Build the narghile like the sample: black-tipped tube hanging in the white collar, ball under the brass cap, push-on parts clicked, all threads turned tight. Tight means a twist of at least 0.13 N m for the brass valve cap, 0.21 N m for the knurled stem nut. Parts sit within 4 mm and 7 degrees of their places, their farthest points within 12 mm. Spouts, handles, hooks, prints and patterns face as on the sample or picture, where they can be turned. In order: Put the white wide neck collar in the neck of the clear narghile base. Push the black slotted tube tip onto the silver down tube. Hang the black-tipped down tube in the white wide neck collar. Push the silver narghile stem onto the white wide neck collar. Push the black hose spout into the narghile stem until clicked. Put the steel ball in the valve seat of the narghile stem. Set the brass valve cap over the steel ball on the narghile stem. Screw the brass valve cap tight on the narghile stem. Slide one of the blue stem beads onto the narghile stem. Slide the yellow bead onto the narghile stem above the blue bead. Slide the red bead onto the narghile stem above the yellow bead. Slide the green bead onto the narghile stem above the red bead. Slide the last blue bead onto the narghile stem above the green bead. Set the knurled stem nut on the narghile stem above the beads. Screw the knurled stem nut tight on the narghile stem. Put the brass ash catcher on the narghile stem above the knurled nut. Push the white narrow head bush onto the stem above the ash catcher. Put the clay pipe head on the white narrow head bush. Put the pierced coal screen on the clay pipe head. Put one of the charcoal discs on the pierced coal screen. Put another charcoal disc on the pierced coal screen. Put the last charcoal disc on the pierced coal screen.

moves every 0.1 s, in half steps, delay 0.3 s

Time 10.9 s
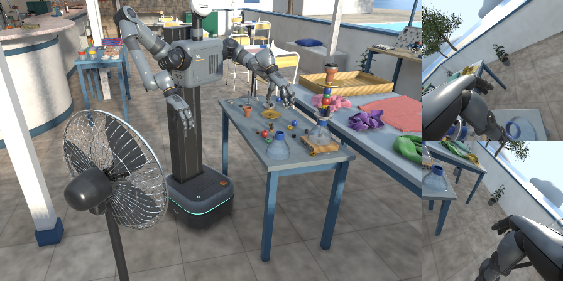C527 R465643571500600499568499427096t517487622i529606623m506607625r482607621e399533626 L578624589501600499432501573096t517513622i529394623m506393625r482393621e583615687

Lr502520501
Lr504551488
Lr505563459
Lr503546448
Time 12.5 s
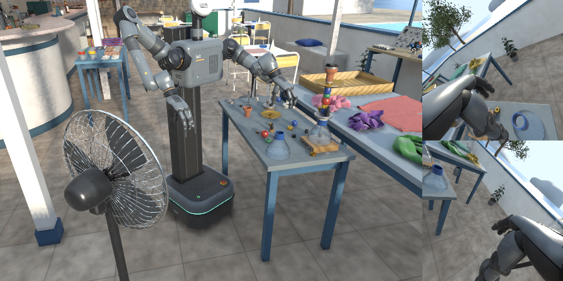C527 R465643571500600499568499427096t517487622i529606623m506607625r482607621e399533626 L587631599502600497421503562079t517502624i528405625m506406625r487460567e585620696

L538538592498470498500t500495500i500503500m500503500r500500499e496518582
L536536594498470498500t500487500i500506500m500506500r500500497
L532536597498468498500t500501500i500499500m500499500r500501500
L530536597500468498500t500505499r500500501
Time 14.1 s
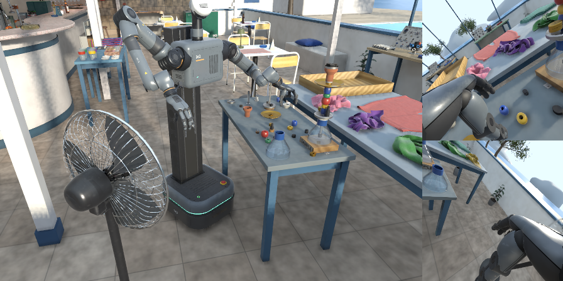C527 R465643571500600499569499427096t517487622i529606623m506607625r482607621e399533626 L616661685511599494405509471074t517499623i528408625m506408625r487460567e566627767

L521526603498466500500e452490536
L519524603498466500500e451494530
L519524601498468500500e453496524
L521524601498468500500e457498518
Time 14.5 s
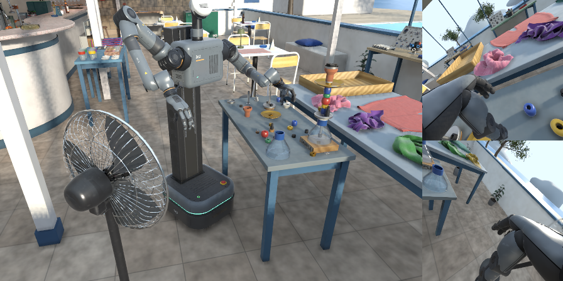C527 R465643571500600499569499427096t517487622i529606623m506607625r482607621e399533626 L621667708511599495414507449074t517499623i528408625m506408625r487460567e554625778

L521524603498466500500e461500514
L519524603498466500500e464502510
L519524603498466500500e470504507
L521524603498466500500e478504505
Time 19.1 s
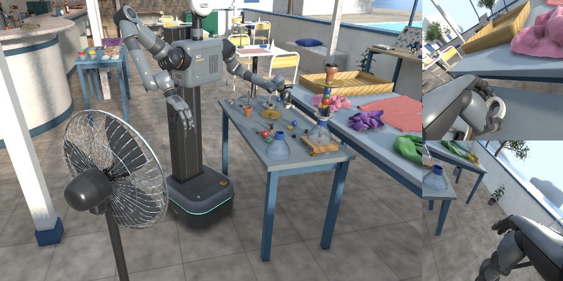C527 R465643571500600499568499427096t517487622i529606623m506607625r482607621e399533626 L630686745512599493446500416044t516484624i526423625m506423624r487459558e538629782

L473482397500532500500e527506485
L473482397498532500500e531508481
L473480397498532500500e535508476
L473478397500534502500e541510472
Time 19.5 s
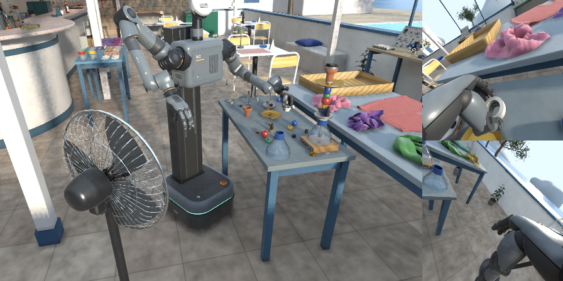C527 R465643571500600499568499427096t517487622i529606623m506607625r482607621e399533626 L625682721510599490427501432044t516483623i526423625m506423624r487458557e543629780

L473478397500534502500e542510466
L473478397498532500500e542512462
L473476397498532500500e542512456
L473476397498532502500e542514450
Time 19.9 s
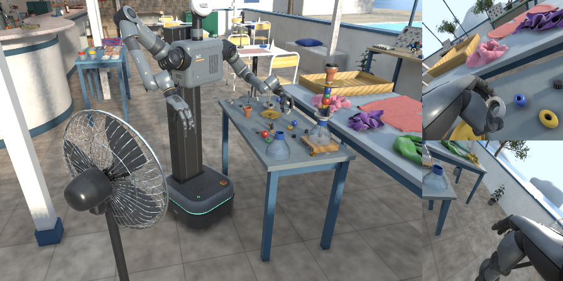C527 R465643571500600499569499427096t517487622i529606623m506607625r482607621e399533626 L618678699507599489412500452044t516483623i526423625m506423624r487458557e551631775

L473474397498532502500e542514446
L473474399498532500500e539512442
L473474399498532500500e537512436
L471474397500532500500e537510432
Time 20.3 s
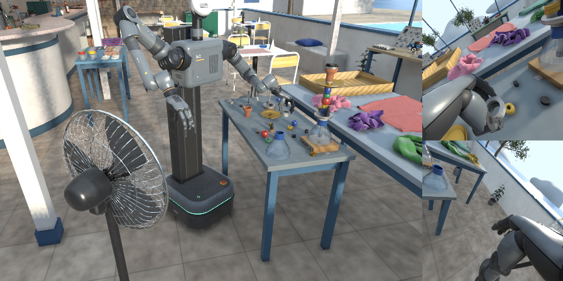C527 R465643571500600499568499427096t517487622i529606623m506607625r482607621e399533626 L612673676503599487403500474044t516483623i526423625m506423624r487458557e560634765

L471474397500532500500t506461487r500499499e535508430
L471472399498532502500e531504429
L473472399498532502500e529502427
L471474399498532500500e527498425
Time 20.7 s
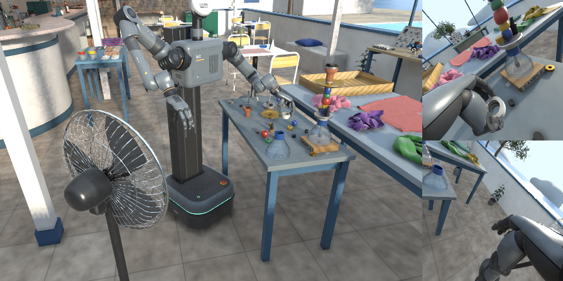C527 R465643571500600499568499427096t517487622i529606623m506607625r482607621e399533626 L606667653501599487400501499044t516483623i526423625m506423624r487458557e569637751

L471476397498532500500
L471478397498532500500
L471482399500532500500
L474486411498528500500
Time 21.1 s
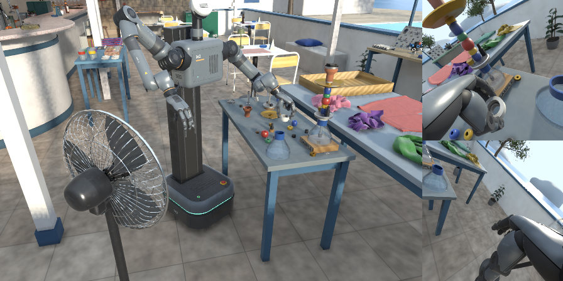C527 R465643571500600499568499427096t517487622i529606623m506607625r482607621e399533626 L599661631497599487403500523044t518483624i526423625m506423624r486457556e575637734

L477492425498524502500
L484500447498518502500
L489504468498510500500
L493504486
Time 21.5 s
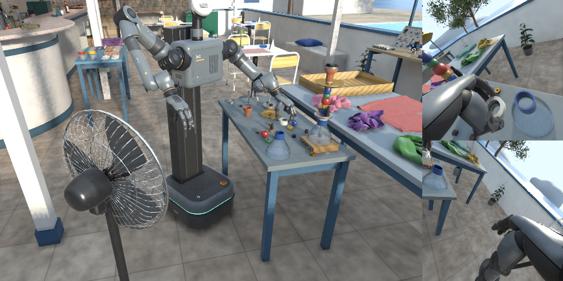C527 R465643571500600499568499427096t517487622i529606623m506607625r482607621e399533626 L594658612494599488409500543044t518483624i526423625m506423624r486457556e578635717

hold
hold
hold
hold
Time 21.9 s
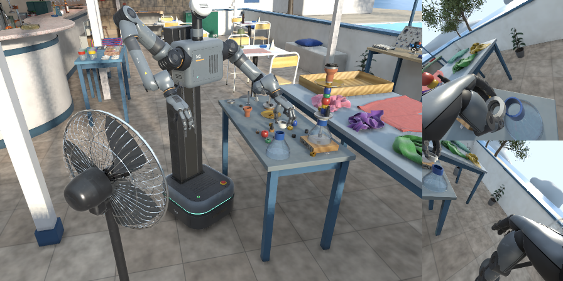C527 R465643571500600499568499427096t517487622i529606623m506607625r482607621e399533626 L591658603493599488414500551044t518483624i526423625m506423624r486457556e578635710

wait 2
L493502486t505458485i498523494m500522493
L485504471t505457485e499494472
L480506463
L480510465500502498500t505457484
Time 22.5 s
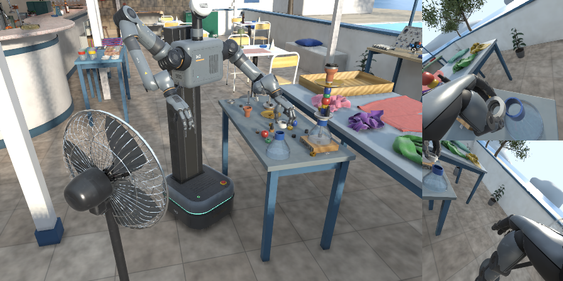C527 R465643571500600499569499427096t517487622i529606623m506607625r482607621e399533626 L591658603493599488414500550044t518483624i526423625m506423624r486457556e578635710

L487514479
L494516492500500500500
L498520500
L500524500
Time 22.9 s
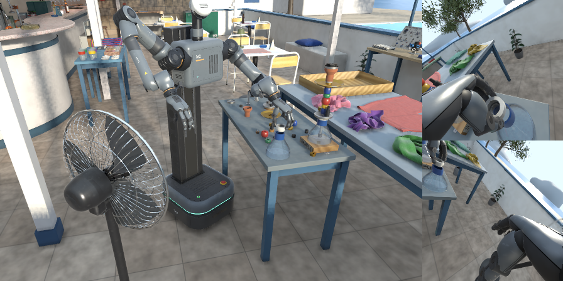C527 R465644571500600499568499427096t517487622i529606623m506607625r482607621e399533626 L586660596493599488414500551043t518483624i526423625m506423624r486457556e577634704

L500528502
L500534504502500502500
L500538506504500504500
L500538506
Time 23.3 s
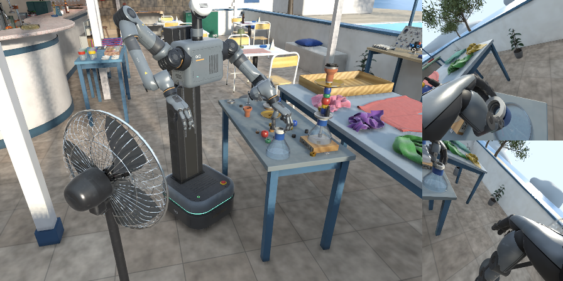C527 R465643572500600499568499427096t517487622i529606623m506607625r482607621e399533626 L586664595493599488414501551043t518484623i526424624m506424624r486457556e576635703

L500538506
L500538506506500504500
hold
hold
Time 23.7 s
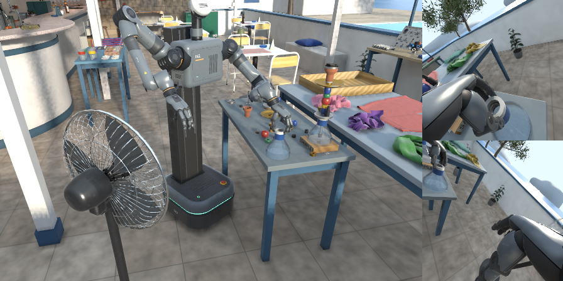C527 R465643572501600499568499427096t517487622i529606623m506607625r482607621e399533626 L586666595493599487414501551043t518483623i526423624m506424624r486457556e575636704

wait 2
L502526504504498502500
L502514502
L502508500502500500500
L504502498t502466491i499517497m500516496
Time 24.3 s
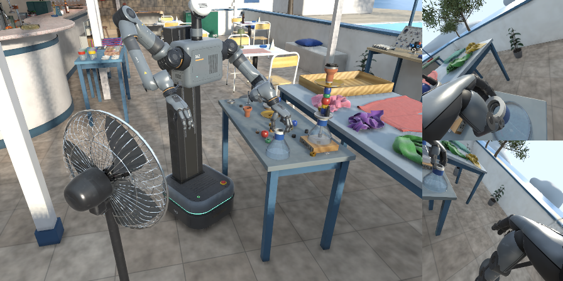C527 R465643572501600499568499427096t517487622i529606623m506607625r482607621e399533626 L586666596493599487414500551043t518484623i526424624m506424624r486457556e575636704

L504500498t500488499i500506500m500506499
Lt500501500i500499500m500499500
Li500499500
Lt501501500i500498500m500498500
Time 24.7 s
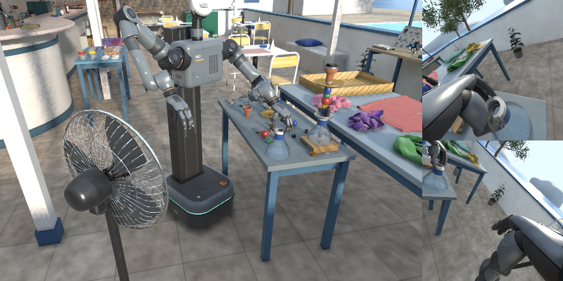C527 R465643572500600499568499427096t517487622i529606623m506607625r482607621e399533626 L586665595493599488414500551044t518484623i526424624m506424624r486457556e575636704

Lt500501500i500497500m500498500
Lt500505500i501494500m500494500r500501502
Lt499509499i501491500m500490500r500501505
Lt499506500i501494500m500493500r500501506
Lt499502500m500497500r500501505
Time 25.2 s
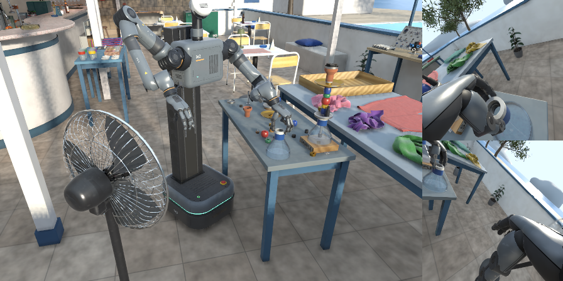C527 R465643571500600499569499427096t517487622i529606623m506607625r482607621e399533626 L586665595493599488414500551049t518488624i526422625m506422624r486457556e575636704

L500496502r500501505
L500482504t500498500r500501504e508492500
L504468510500496500500t500496500i500503500m500503500r500501504e512490501
L518474533500486500500t500494500i499505500m500505500e509496518
